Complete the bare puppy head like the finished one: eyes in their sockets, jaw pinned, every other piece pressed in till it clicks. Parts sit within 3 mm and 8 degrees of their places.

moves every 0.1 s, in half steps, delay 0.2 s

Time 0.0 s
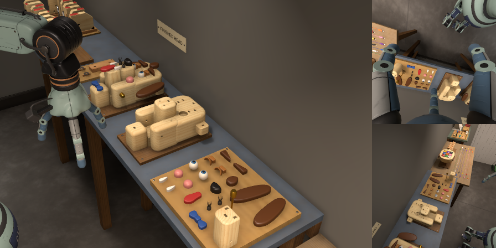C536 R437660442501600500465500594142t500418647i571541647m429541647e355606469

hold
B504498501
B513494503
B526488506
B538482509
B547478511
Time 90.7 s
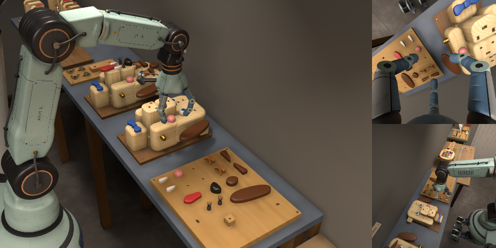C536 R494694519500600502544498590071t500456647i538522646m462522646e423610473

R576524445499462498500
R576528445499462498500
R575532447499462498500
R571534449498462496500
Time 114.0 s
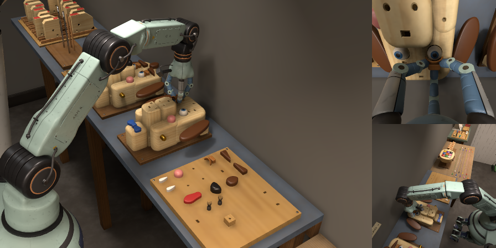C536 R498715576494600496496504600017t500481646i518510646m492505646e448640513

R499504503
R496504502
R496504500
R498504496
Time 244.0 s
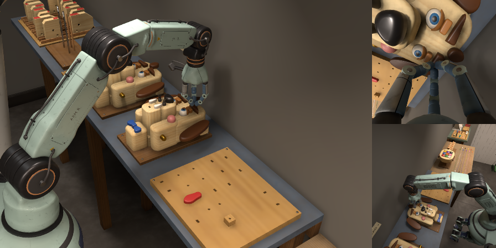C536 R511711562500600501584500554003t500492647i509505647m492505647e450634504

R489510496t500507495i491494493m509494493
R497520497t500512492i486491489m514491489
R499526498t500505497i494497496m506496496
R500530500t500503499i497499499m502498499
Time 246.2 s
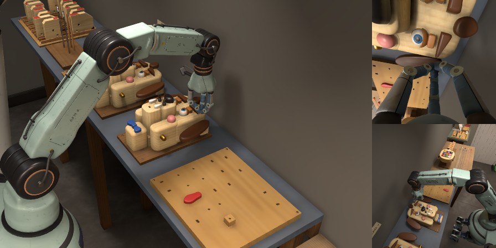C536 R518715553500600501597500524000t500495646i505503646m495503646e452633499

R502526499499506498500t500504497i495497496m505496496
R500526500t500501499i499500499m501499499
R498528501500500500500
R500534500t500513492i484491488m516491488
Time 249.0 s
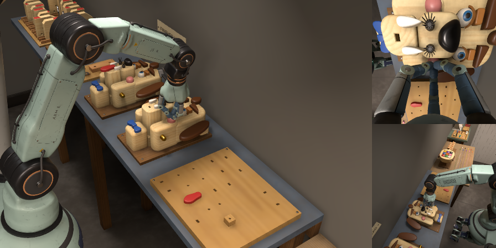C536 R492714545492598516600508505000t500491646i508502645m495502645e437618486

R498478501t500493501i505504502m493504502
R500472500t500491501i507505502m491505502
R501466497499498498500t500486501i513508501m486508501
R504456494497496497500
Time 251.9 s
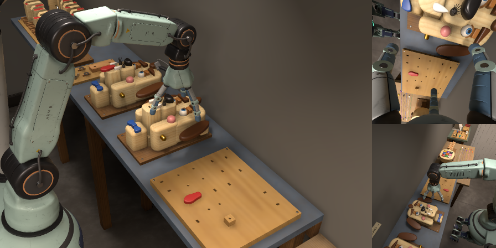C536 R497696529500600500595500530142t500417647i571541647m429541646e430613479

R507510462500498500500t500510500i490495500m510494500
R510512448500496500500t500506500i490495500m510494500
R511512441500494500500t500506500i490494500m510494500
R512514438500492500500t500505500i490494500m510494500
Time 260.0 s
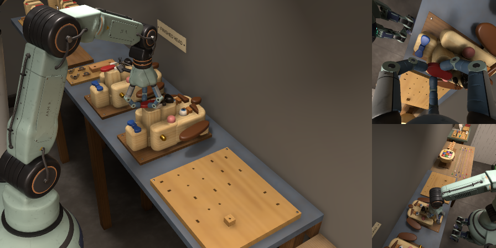C536 R469706547500600498586501551029t500478632i521510633m480510633e423612482

R502506499i486494492
hold
R500502500t500501499
R501504502
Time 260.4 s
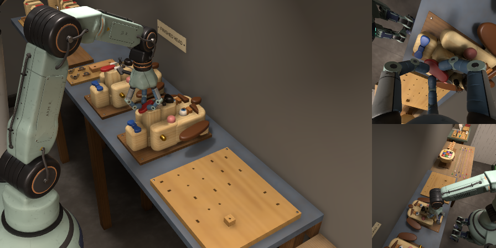C536 R469708547500600498586501551023t500482629i520507632m480506631e424612483

R499504503
R496504502
R497504499
R499504498
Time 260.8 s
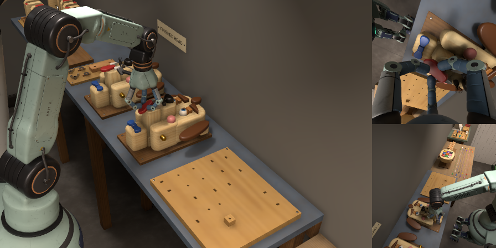C536 R469708547500600498586501551023t500483628i519506631m480505631e424612483

R499506498
R502508499
R502508499i488499494
R500510500
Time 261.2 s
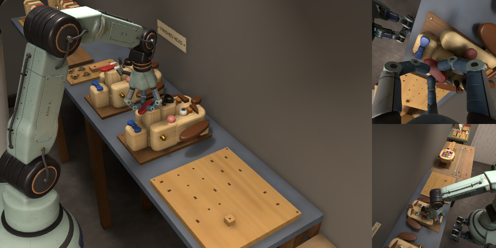C536 R469708547500600498586501551023t500483628i519505630m480505631e424612483

hold
hold
Ri488500495
hold
R500508500
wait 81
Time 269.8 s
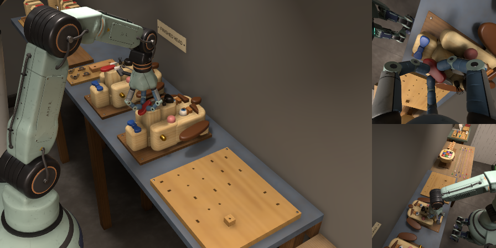C536 R469709547500600498586500551022t500483628i519504630m480504630e424612483

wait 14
R500504500
R502500499
R503500501498500501500
R502498504495498504500
R502498504494498507500
R504498505493498510500
R504500505493498510500
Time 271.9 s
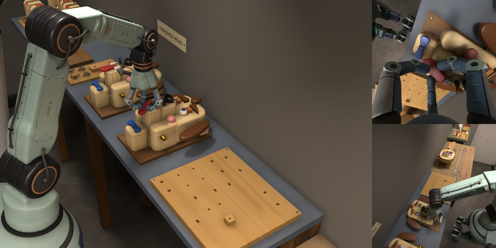C536 R469708547499600497585503552022t500483628i519504630m480505631e425613484

R502500504493498510500
R502500504495500509500
R503500501496500506500
R502500499497500503500
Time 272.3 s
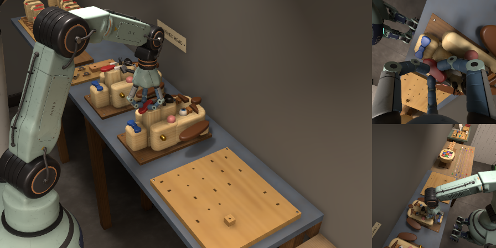C536 R469708548492599492584511553022t500483628i519504631m480505631e428615488

hold
hold
hold
hold
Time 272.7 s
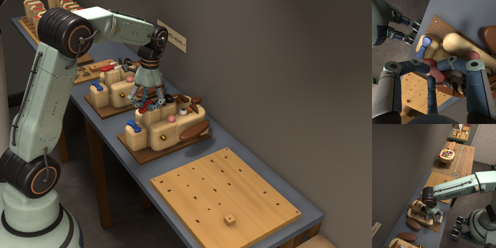C536 R470708548489599490584515552022t500483628i519504631m480505631e429616489

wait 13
R498502501
R499502503
R499502503497500503500
R499502503495500509500
R501502502494500511500
R503502501492500512500
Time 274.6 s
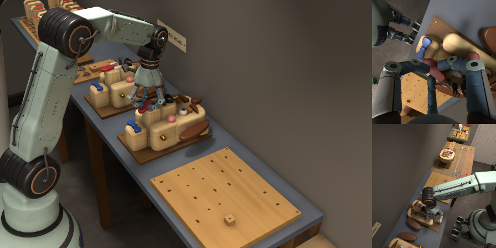C536 R469708548488599489584516552022t500483628i519504631m480505631e430616490

R503502501491500510500
R501502502491500510500
R501502502492500512500
R500504500492500512500
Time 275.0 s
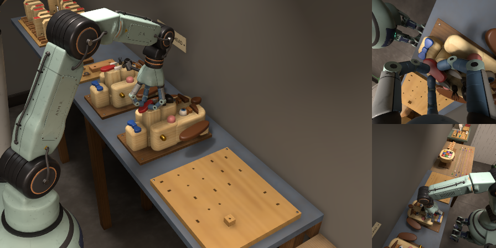C536 R470708548480597484582526551022t500483628i519504631m480505631e433619494

R502502499
R500502500
hold
hold
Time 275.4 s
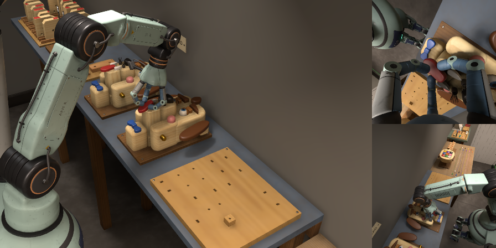C536 R470708548473594479580534550022t500483628i519504631m480505631e436622497

hold
R500502500
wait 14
Ri489497494m511497494
Rt500498501i492499496m509498496
Rt500495503i498502500m502502500
Rt500492504i503506502m497506502
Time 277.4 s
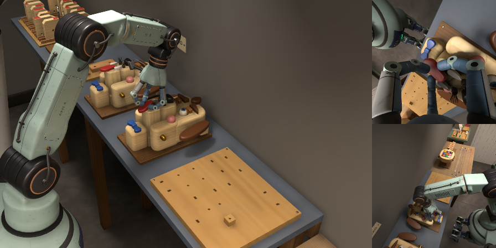C536 R470708548473594479580534550022t500483628i519504630m480505631e436622497

Ri505507502m496506502
Ri505507502m496507502
Ri502506501m499505501
Ri499503500
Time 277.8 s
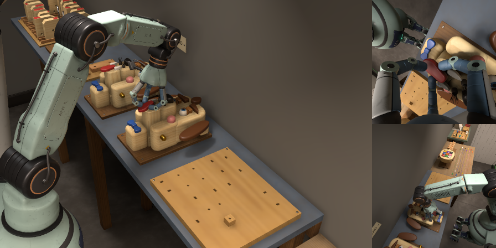C536 R469708548473594479580534550030t500476632i521508632m479508632e436622497

Ri499502501m501501500
Ri499502501
R500500500
hold
R500498500
R499496498
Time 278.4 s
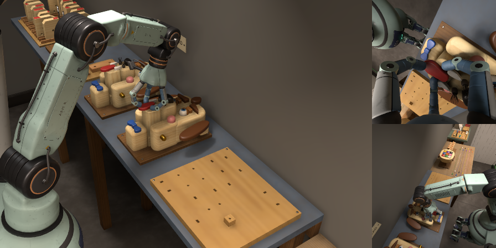C536 R469708548473594479580534550035t500474633i522513633m478513633e436622497

R497494499
R497490499i500499500
R500486500
R503486501508500492500
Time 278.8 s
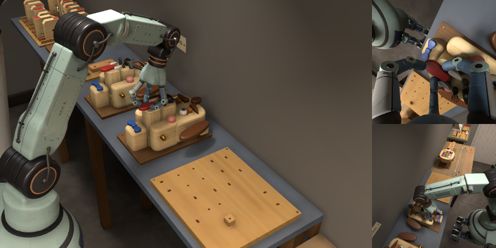C536 R469707548473594479580534550035t500474633i522514633m478513633e436622497

R506486504516500482500
R507486501518500477500
R508486503519500474500
R509486505519500474500
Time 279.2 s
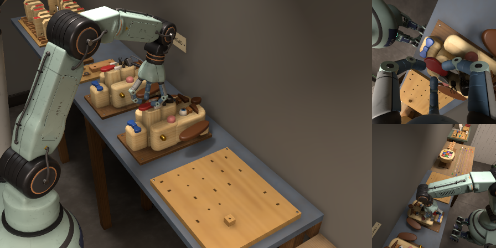C536 R470704549481597486582523552035t500474633i522513633m478513633e433619493

R508488503518500477500
R504492500513500485500
hold
R501500502
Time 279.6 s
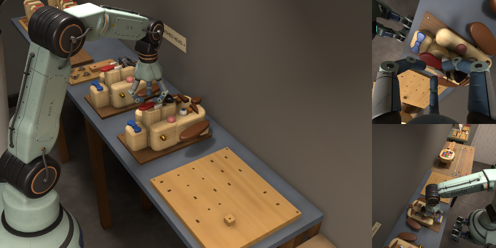C536 R472702549499600499584501554035t500474633i522513633m478513633e425613484

hold
hold
hold
R500506500t500505500i495497500m505497500
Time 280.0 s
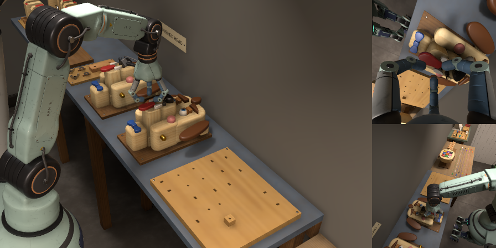C536 R473702550500600501584500553035t500474633i522513633m478513633e424612483

R500514500
R500516500
R499514498t500503500i495497500m505497500
R500508500t500503500i495497500m505497500
Rt500503500
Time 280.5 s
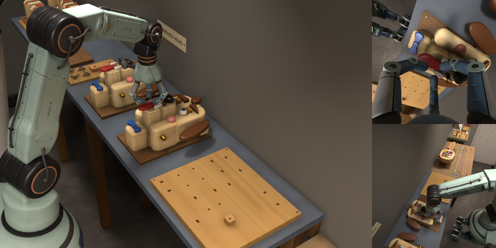C536 R472704550500600501584500553025t500479632i517510633m482510633e425613484

R498502501t500504500i495497500m505497500
Rt500504500i495497500m505497500
Rt500504500i495497500m505497500
Rt500504500i495497500m505497500
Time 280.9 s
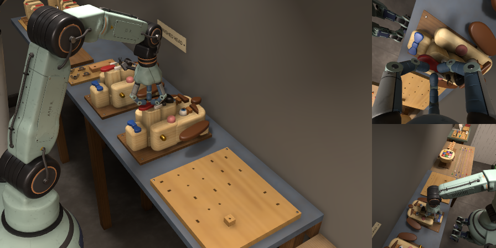C536 R472705550500600501584500553016t500482633i513508633m487507633e425613484

R502502499t500505500i495497499m505497499
R500504500t500505500i495497499m505497499
R500510500t500505500
R500518500t500505500
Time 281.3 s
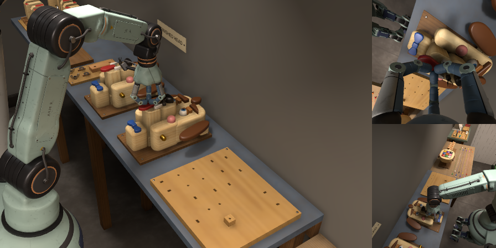C536 R472705550500600501584500553004t500487633i507504633m492504633e425613484

R500526500t500505500
R499532498t500504497i493497495m507497495
R500532500t500511491i484491486m517491486
R501528502t500514489i480488482m521489482
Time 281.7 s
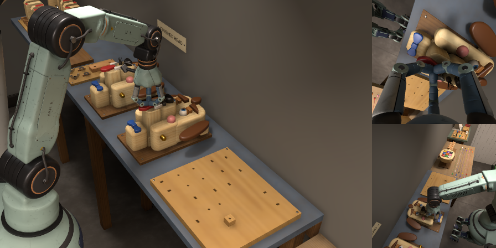C536 R472707550500600501585499553000t500491633i506503633m493503633e425613484

R500506500t500510493i485491488m515493488
R500484500t500499500i498499498m502500498
R500474500t500485501i514508501m487509501
R500470500t500485502i515509502m486510502
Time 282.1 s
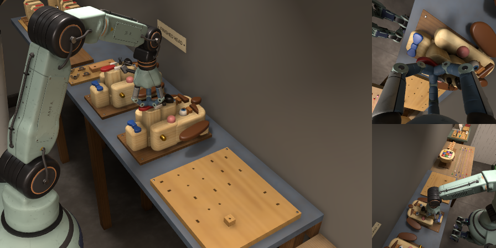C536 R472707550500600501585499553000t500493631i505503631m494502631e425613484

R500458500i513508502
R503444501
R503432501t500498500
R501426502
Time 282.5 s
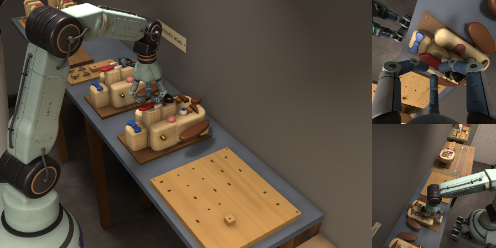C536 R472700550500600501584500554025t500479633i517510633m483510632e424612483

R503436501
R506456504
R509476505
R509494505
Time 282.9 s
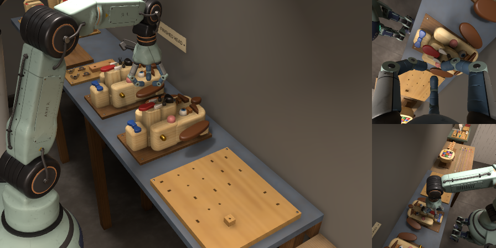C536 R473686550500600501584499554030t500477633i520512633m480512633e422611480

hold
R503500501
R500500500499500498500
hold
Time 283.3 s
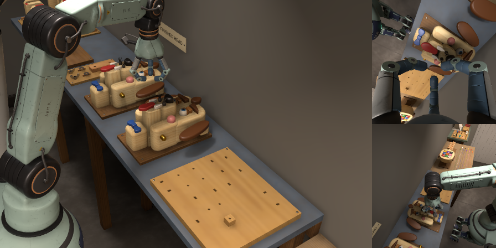C536 R474683551500600501584500554030t500477633i520512633m480512633e423612481

R500500500
hold
hold
hold
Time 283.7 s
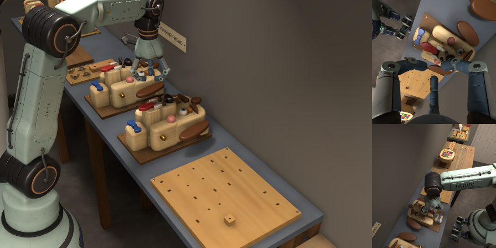C536 R474682551501600500584499554030t500477633i520512633m480512633e423612482

hold
hold
hold
hold
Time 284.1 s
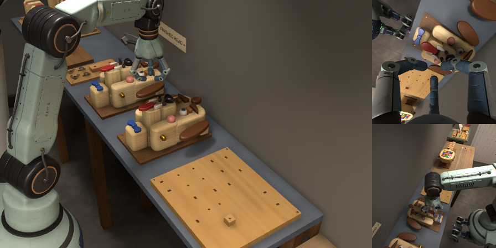C536 R474682551501600500584499554030t500477633i520512633m480512633e423612482

hold
hold
hold
hold
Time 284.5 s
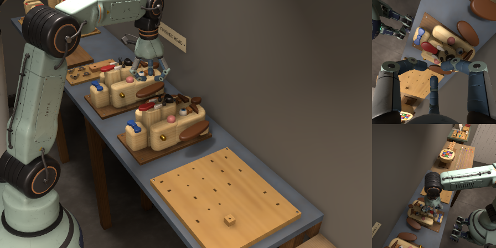C536 R474682551501600500584499554030t500477633i520512633m480512633e423612482

done
